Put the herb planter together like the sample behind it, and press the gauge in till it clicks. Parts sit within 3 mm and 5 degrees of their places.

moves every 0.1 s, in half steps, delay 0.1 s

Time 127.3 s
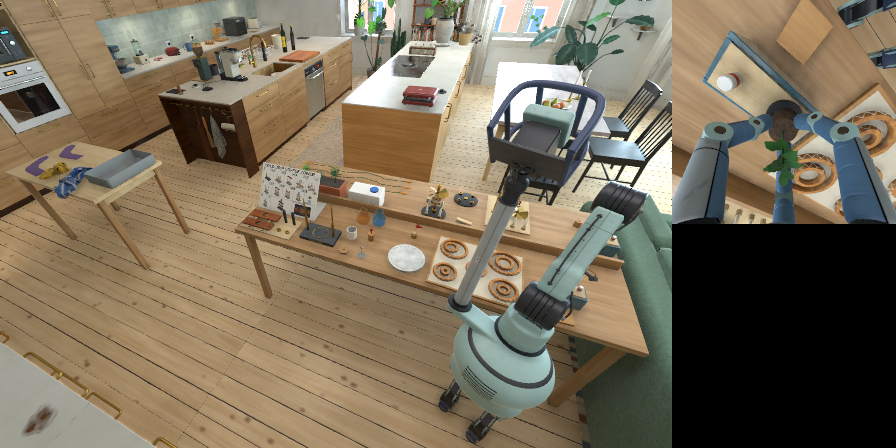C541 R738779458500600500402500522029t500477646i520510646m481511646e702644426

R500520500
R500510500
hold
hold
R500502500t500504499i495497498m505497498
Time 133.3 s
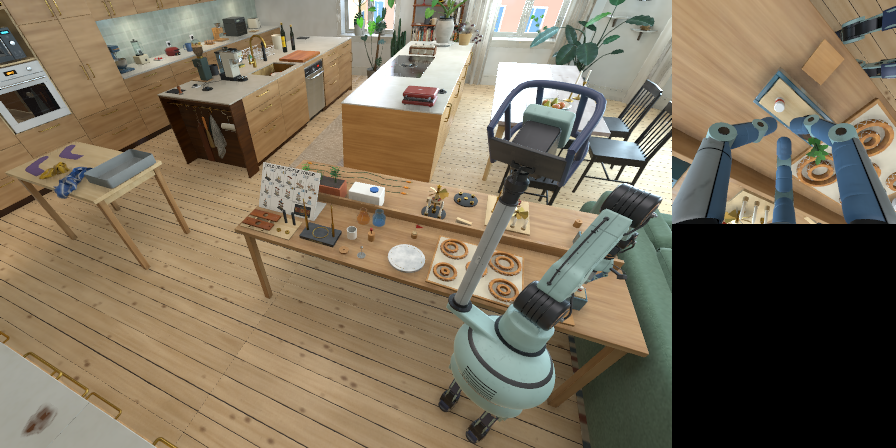C541 R755768450499600500402499522017t500482645i514508644m486508644e705642419

R500518500
Rt500499500
hold
R500500500
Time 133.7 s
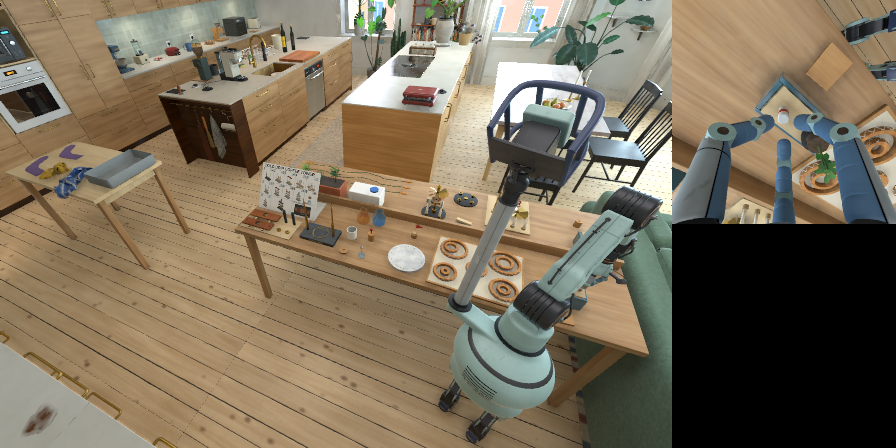C541 R756773450500600500402500522028t500478647i519511647m481511647e707645421

hold
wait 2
R500510500
R502522501
R502530501
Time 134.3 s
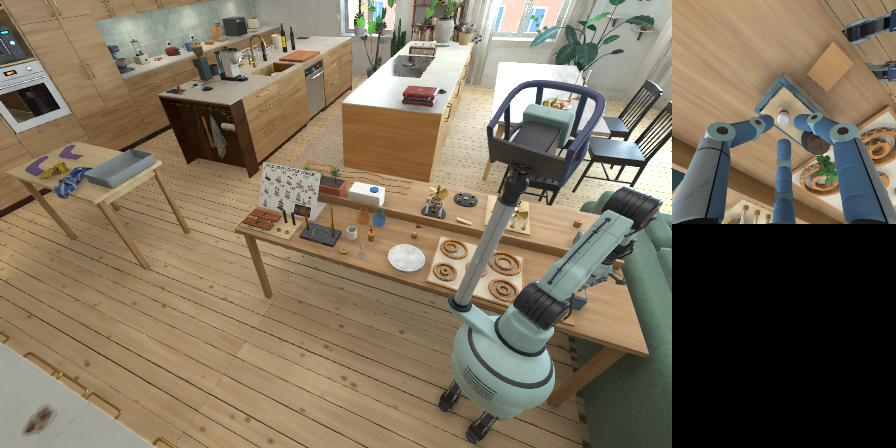C541 R756775450500600500402500522028t500478647i519511647m481511647e709646421

R500532500t500505500i496497500m504498500
R500526500
R500520500t500505500i495497500m504497500
R500510500t500505500i495498500m505497500
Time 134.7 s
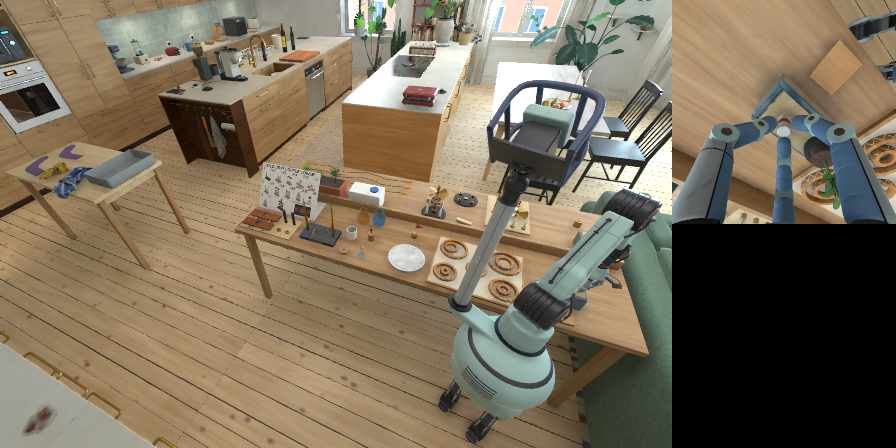C541 R756781450500600500402500522019t500483647i515508647m485509647e712649423

Rt500505500i495498500
Rt500505500i495497500m505497500
Rt500501499i498499499m502499499
Rt500504497i494496496m506497496
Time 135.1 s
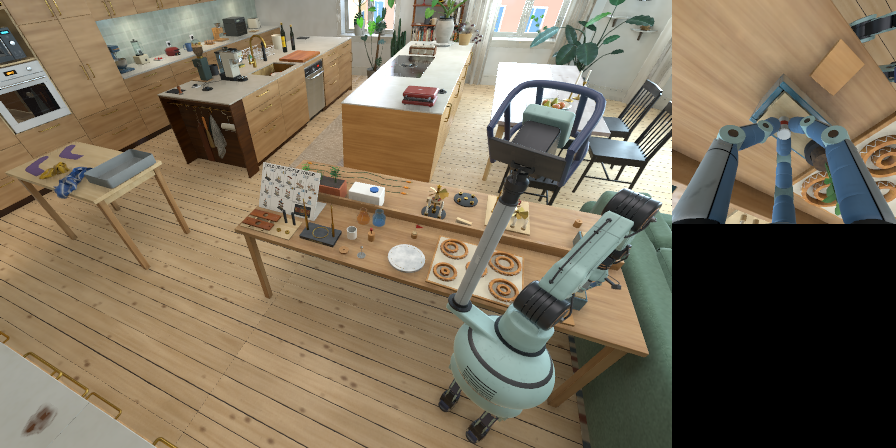C541 R756781450500600500402500522012t500486647i512507648m487507648e712649423

Rt500508496i490494494m510494494
Rt500509495i489493493m511494493
Rt500508496i489494494m511494494
Rt500511495i486492492m514492492
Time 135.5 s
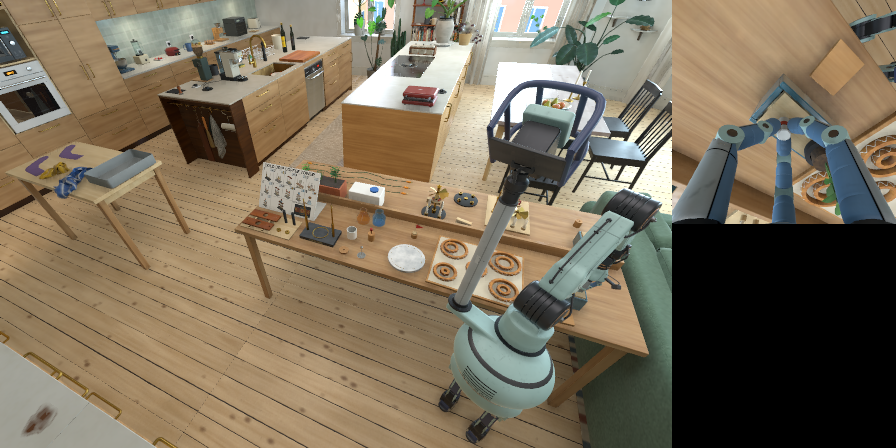C541 R756781450500600500402500522010t500487646i511507646m488507646e712649423

Rt500519490i477487484m523486484
R500502500t500525484i469482474m531482475
R500506500
R500512500
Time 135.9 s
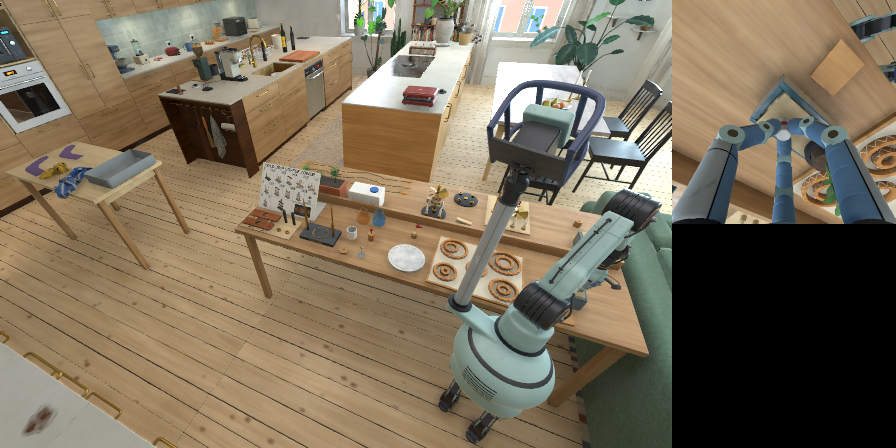C541 R756782450500600500402500522009t500488646i510507646m489507646e712649423

R500516500m530482475
R500522500
R500528500
R500530500
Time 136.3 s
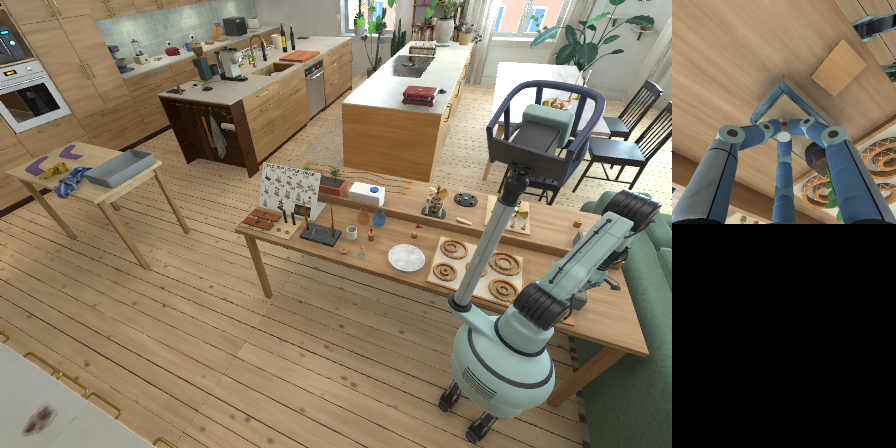C541 R756783450500600500402500522008t500489645i510507645m489507645e713650424

R500530500
R500530500
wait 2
R500520500t500520488i474484481m526484481
R500510500t500518490i477486484m523486484
R500500500t500516491i479487486m521487486
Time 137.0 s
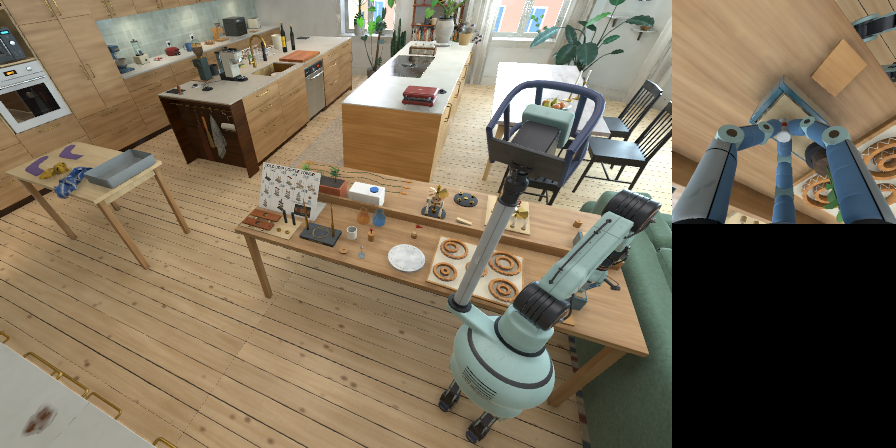C541 R756782450500600500402500522008t500488645i510507645m489507645e713650424

R500494500t500515493i481488488m519488488
R500494500t500514493i482489488m518489488
Rt500514493i482489489m518490489
R500498500t500513493i483490489m517490489
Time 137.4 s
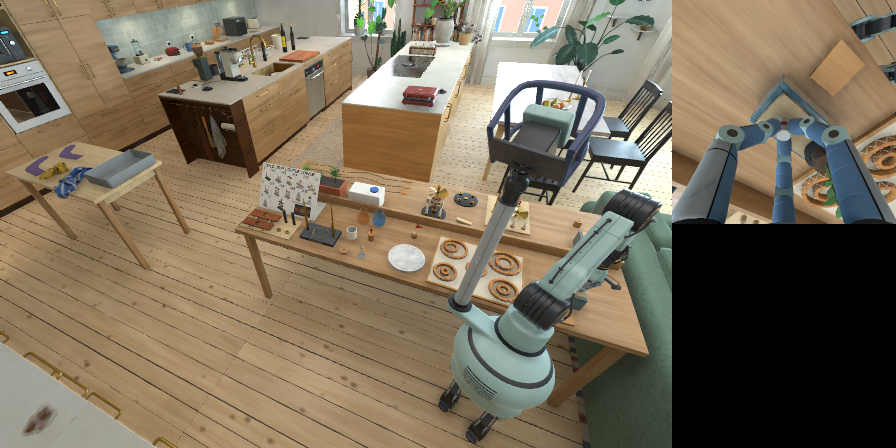C541 R756782450500600500402500522009t500488646i511507646m489507646e712649423

Ri483490490m517490490
Ri484490490m516490490
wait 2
R500502500t500512494i484491490
R500506500t500509495i488493493m512493493
Rt500503499i496497498m504497498
R500502500t500499500i501500500m499501500
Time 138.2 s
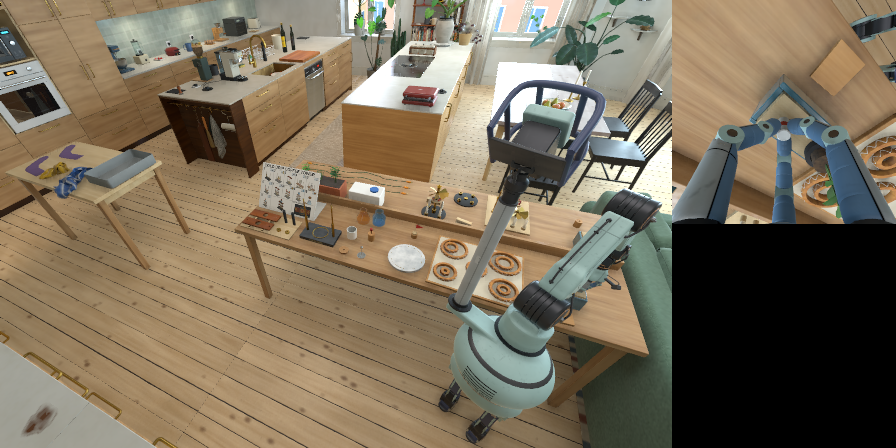C541 R756782450500600500402500522010t500487646i511507646m489507646e712649423

R500502500t500497500i503502500m497502500
Rt500495500i504503500m496502500
Rt500482500i515509500m485508500
Rt500483500i515508500m485508500
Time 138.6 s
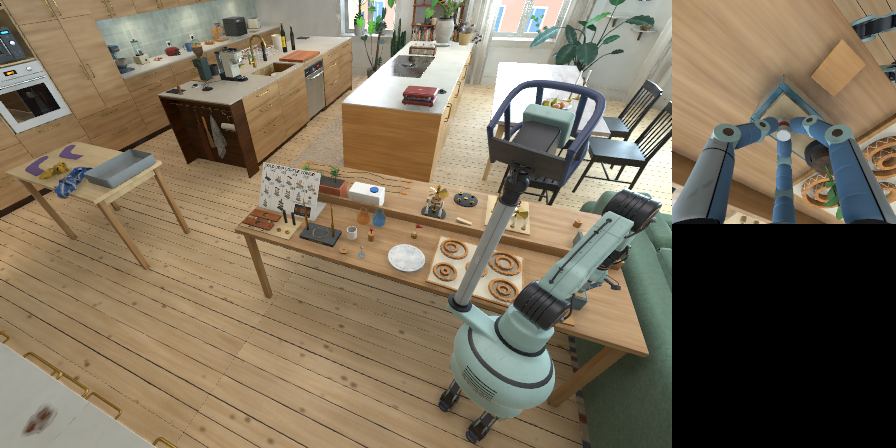C541 R756782450500600500402500522019t500482646i515509646m485509646e712650423

Rt500488500m489506500
hold
hold
hold
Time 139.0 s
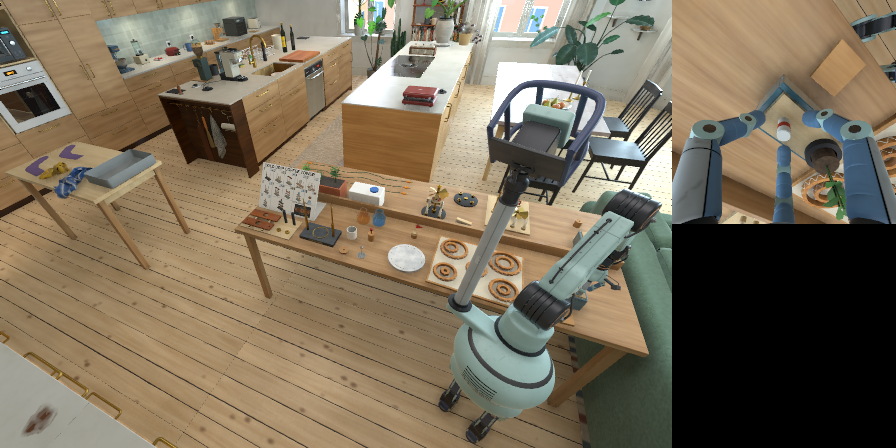C541 R756782450500600500402500522049t500467646i528517646m472516646e712650424

hold
R500498500
R500484500
R500468500
R500446500
R500428500
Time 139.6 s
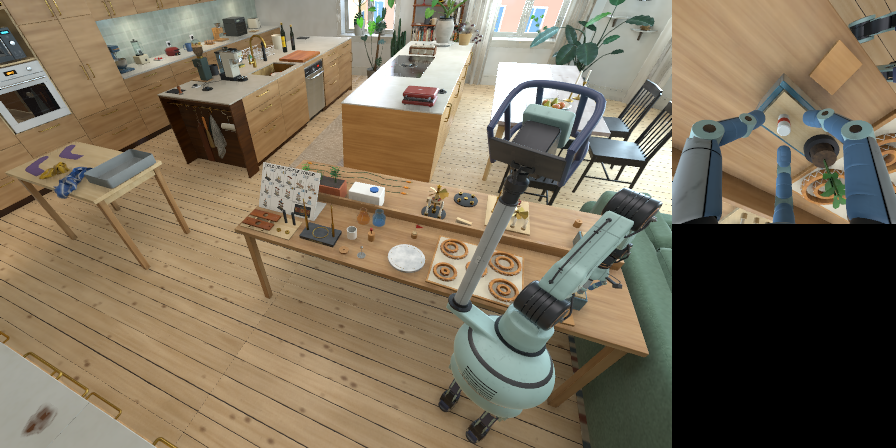C541 R756779450500600500402500522049t500467646i529517646m472516646e710648422

R500420500
R500422500
R500440500
R500462500
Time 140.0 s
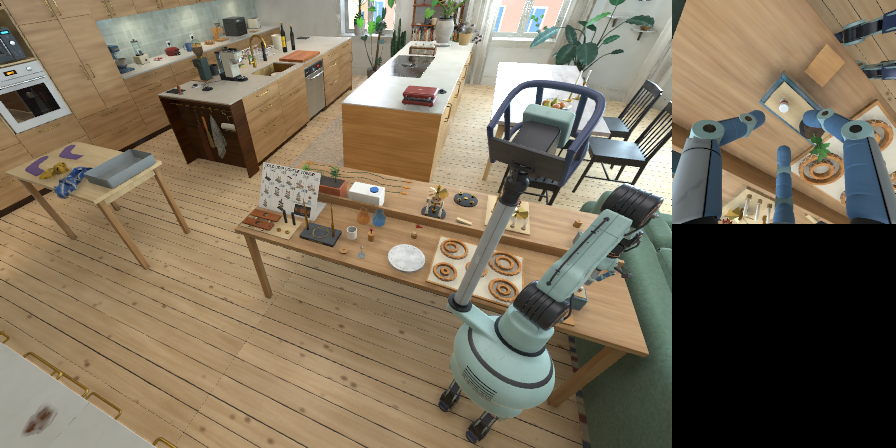C541 R756762450500600500402500522050t500467646i529517646m472516646e702640417

R500482500
hold
hold
hold
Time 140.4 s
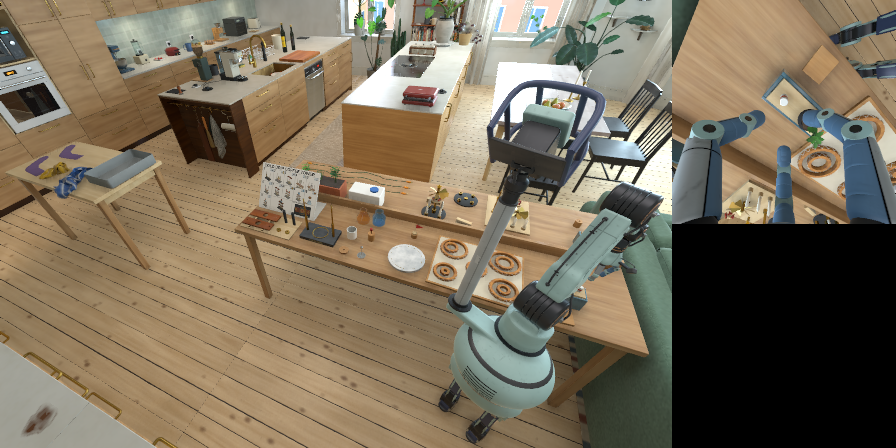C541 R756757450500600500402500522050t500467646i529517646m472516646e700638416

hold
hold
hold
hold
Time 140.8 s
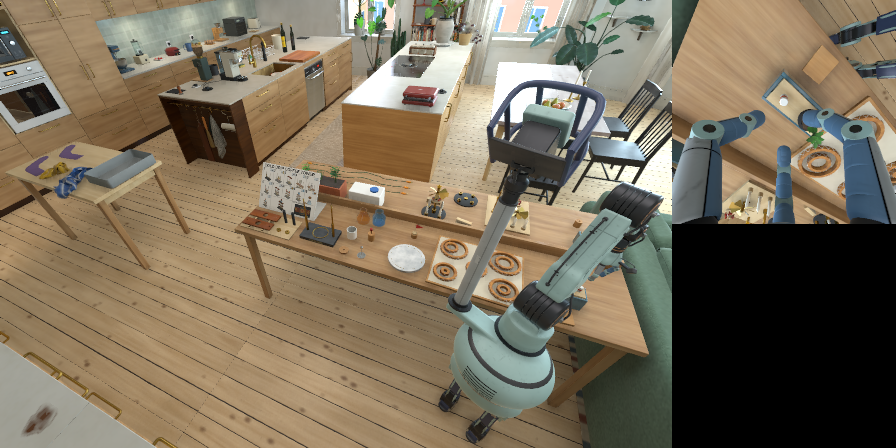C541 R756757450500600500402500522050t500467646i529517646m472516646e700638416

hold
hold
hold
hold
